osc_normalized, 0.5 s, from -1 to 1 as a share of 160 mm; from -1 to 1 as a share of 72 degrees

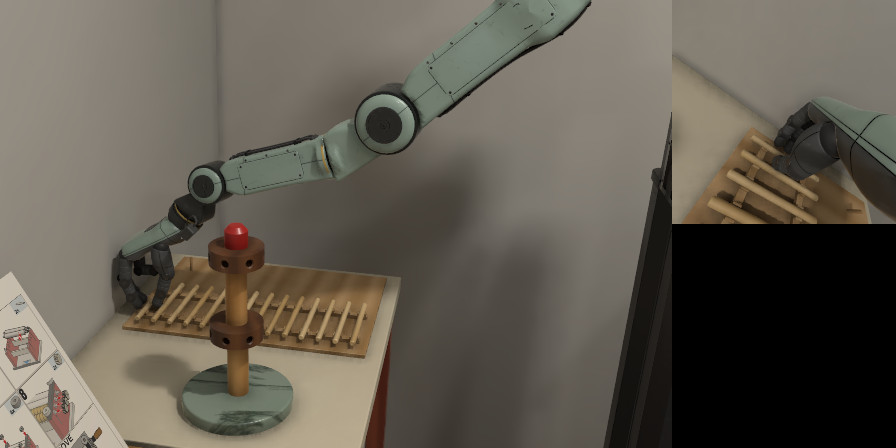R 797 -42 33, 0 1 -100, 100 0 0, 14, tips 20 40 149, 31 73 150, 8 73 150, -13 49 80. Camera 246 1213 712, 15 -92 -36, -98 -17 3

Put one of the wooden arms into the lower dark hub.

[-0.002, 0.000, -0.008, 0.000, 0.000, 0.000, 0.75, 0.000, 0.000, 0.000, 0.000, 0.000, 0.000, 0.000, 0.000, 0.000, 0.000, 0.000, 0.000]
